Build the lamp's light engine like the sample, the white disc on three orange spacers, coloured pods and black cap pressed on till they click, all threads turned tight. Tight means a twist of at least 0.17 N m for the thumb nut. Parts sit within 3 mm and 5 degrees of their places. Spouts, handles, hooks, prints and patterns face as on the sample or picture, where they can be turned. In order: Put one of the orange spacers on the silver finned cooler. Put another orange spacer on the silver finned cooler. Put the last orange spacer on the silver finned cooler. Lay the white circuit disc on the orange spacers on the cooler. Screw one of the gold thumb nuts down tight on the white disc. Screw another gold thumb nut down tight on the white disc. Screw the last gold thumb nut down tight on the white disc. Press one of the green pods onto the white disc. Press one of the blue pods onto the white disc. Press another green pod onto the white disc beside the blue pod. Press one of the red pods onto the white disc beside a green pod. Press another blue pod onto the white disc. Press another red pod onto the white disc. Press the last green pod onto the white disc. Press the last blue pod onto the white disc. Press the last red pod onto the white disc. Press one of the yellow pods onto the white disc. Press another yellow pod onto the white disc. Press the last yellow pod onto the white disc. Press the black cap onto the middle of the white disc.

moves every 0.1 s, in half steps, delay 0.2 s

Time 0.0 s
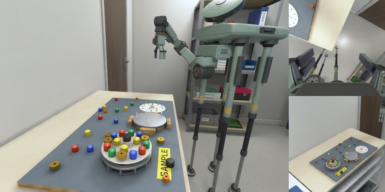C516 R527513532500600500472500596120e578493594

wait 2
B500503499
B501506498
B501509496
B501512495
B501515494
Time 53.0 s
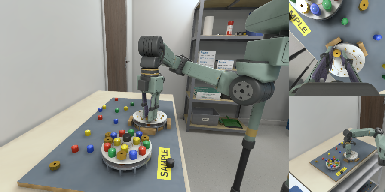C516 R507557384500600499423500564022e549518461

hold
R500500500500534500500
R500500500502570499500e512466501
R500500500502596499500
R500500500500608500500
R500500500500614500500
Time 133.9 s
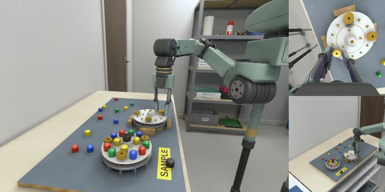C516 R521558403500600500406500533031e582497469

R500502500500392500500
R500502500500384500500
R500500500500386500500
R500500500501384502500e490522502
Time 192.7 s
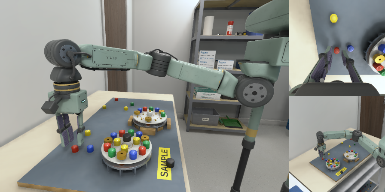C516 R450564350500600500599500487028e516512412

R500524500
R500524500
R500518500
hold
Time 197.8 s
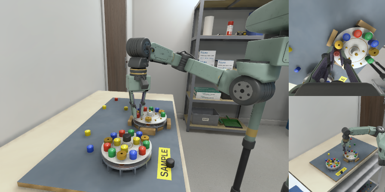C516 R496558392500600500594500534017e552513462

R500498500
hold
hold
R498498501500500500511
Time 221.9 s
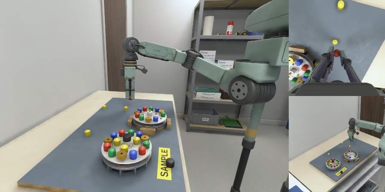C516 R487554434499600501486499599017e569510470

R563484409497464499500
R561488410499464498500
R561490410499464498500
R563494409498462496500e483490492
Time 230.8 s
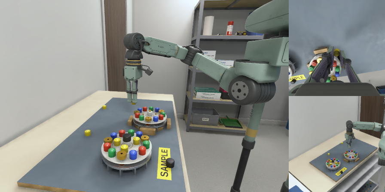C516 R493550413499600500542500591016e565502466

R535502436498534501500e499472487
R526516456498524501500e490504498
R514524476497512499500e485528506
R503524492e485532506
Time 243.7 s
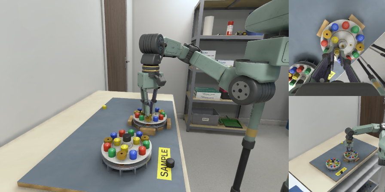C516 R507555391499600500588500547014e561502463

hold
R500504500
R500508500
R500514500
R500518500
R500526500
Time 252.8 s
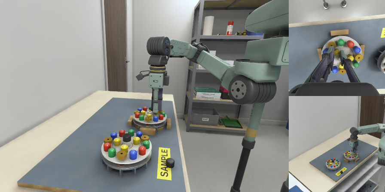C516 R515557400500600500479500402017e573501468

R500500500501500502510
R500500500501500502505
hold
hold
hold
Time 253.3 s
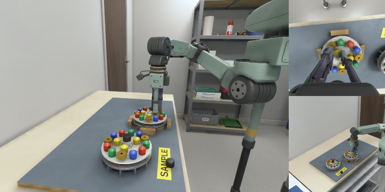C516 R515557400500600500479500402022e574501468

hold
R500494500
R501490502
R503492501
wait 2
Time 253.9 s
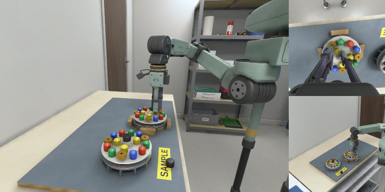C516 R515555400500600500479500402022e574501468

hold
R500500500500500500492
hold
hold
hold
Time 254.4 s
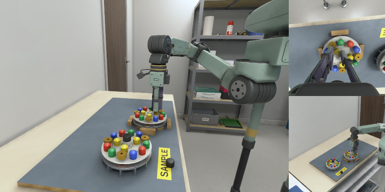C516 R515555400500600500479500402015e574501468

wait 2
R499504498
R499508498
R500514500
R501518502
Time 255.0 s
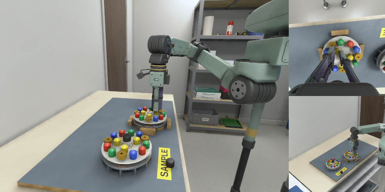C516 R515556400500600500479500402014e574501468

R501526502
R501530502
R501532502
R501530502
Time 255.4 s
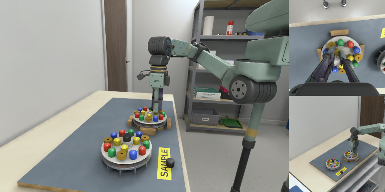C516 R515557400499600500479500402014e574501469

R501522502
R501512502
R501500502
R501490502
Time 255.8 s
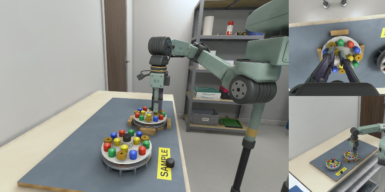C516 R515556400499600500479500402014e574501469

R500488500
R500492500
hold
hold
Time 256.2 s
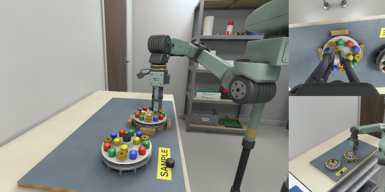C516 R515555400500600500479500402014e574500468

R501488493500500500518
R502478479
R504476450
R507484422e438494473
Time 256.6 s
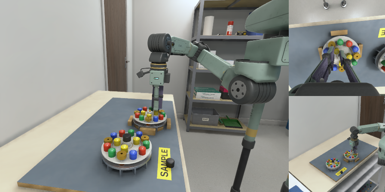C516 R515552398500600500479500402021e573499467

R508494405e417506465
R509504397e413504456
R509512397e407512449
R509516397e411508441
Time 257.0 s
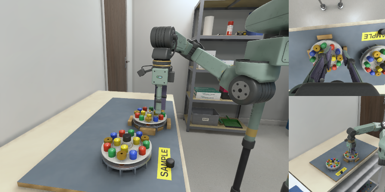C516 R517551380500600501479501402032e558497460

R507520398e418500433
R507520398e414518429
R509524402e419522426
R509528406e436506424
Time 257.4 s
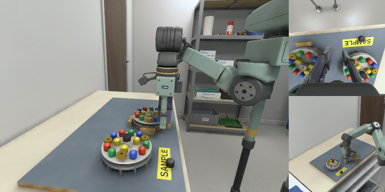C516 R519554360500600501478501402032e543498449

R509526417
R506524434
R503522462
R502520484
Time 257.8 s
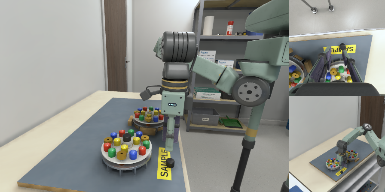C516 R521560340500600501479501402032e527500429

R500516496
R500512500
R500506500
hold
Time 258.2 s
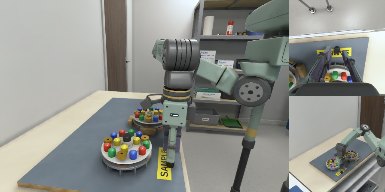C516 R521564337500600500479500402032e525501427

hold
R500512500
R500524500
R500524500
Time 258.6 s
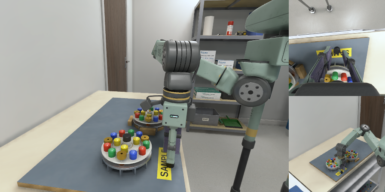C516 R521565337500600500478500402032e525501427

R500516500
R500508500
hold
hold
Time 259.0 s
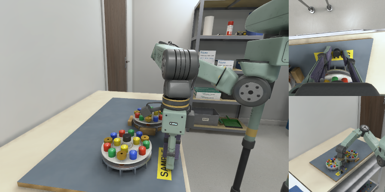C516 R521569337500600500479500402032e525503427

R500500500500500500468
hold
hold
hold
hold
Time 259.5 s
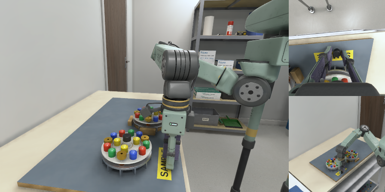C516 R521569337500600500479500402022e525503427

hold
hold
hold
R498494514
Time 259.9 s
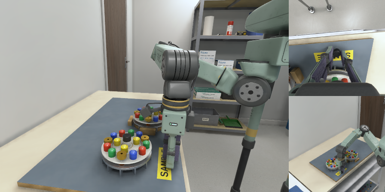C516 R521569337500600500479500402021e525503427

R494486531
R488474556
R484466577e544506570
R482462589
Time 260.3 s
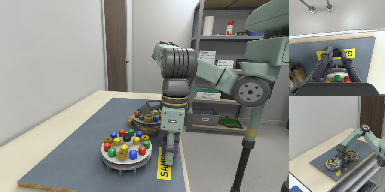C516 R520567342500600500479500402021e528502434

R481462591
R481462591
R481462591
R480462594
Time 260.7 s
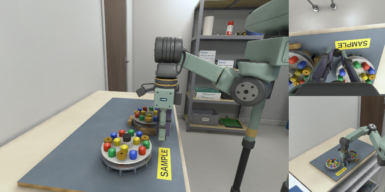C516 R516558361500600500479499402021e541504450

R480464594
R480468592
R480472592
R485482579e557492530
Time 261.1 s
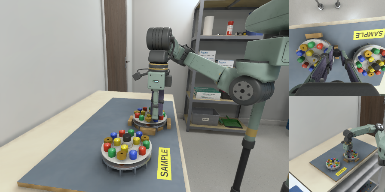C516 R512550381500600500479500402021e555505461

R486494563e548486520
R492508536e526494510
R496516515
R499516503
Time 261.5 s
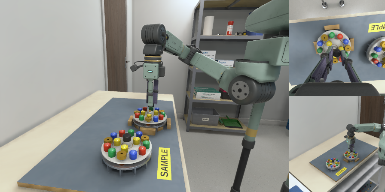C516 R509547397500600500478500402021e564504466

R500510500
hold
R500502500
hold
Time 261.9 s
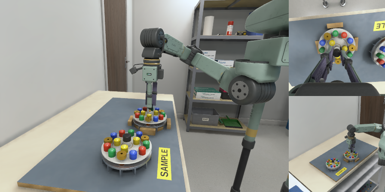C516 R508550397500600500479500402021e564505466

hold
R500508500
R501516497
R501516497
R500514500
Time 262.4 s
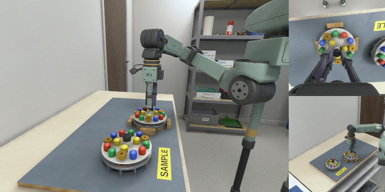C516 R508552397500600500478500402021e564506466

R500516500
R500520500
R500524500
R500530500499500498500
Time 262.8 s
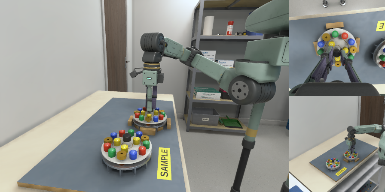C516 R508554397499600500478500402021e564507467

hold
R500532500
hold
hold
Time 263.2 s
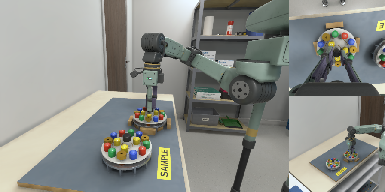C516 R508554397499600500478500402021e564507467

R500534500
R500538500
hold
R500538500
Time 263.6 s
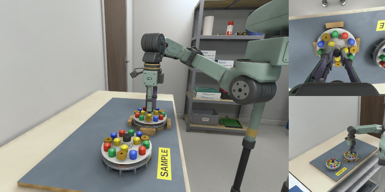C516 R508554397499600500478500402021e565507467

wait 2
R500528500
R500516500
R500506500
R500500500
R500498500
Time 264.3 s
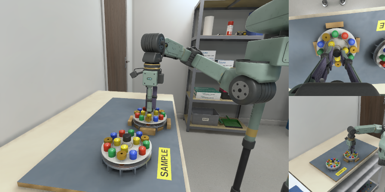C516 R508554397499600500478500402021e565507467

hold
hold
R500498500499500498511
hold
hold
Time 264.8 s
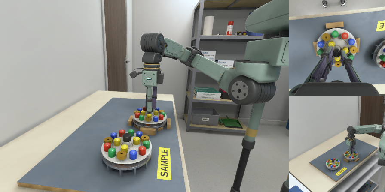C516 R508554397500600500478500402022e565507467

hold
hold
hold
R502480499500500500540
R504458498500500500540
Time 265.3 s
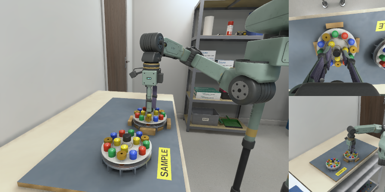C516 R508554397500600500478500402032e564507467

R510428498500500500540
R519406498500500500540
R536400497500500500540
R549406496500500500540
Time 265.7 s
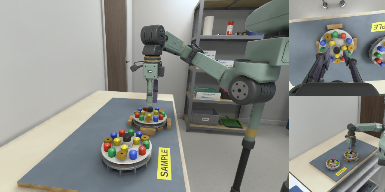C516 R510542397500600500478500402047e566500465

R548434494502500499540
R538462496502500499540
R521484497499500498540
R508496499499500498534
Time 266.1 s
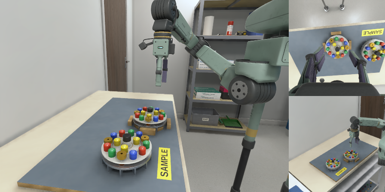C516 R519525396500600500479500402082e572493464

hold
hold
hold
hold
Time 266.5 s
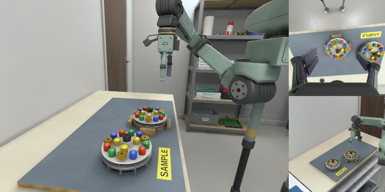C516 R521524396500600500478500402117e572492464

hold
hold
hold
hold
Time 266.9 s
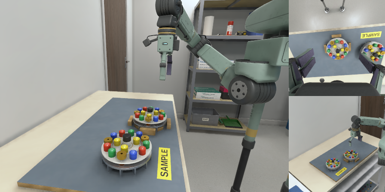C516 R521524396500600500478500402120e572492464

hold
hold
hold
hold
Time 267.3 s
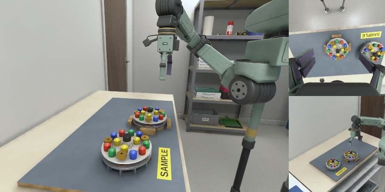C516 R521524396500600500478500402120e572492464

done
